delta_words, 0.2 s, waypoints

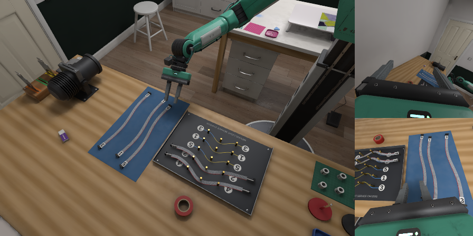R -39 623 545, -25 72 -65, -93 1 36, 31. L 380 217 39, -100 9 4, 2 -12 99, 110. Camera 710, -2 81 58, 100 2 0

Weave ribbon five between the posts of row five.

R down 3 away 19 cw 9 L right 0 tipaway 0
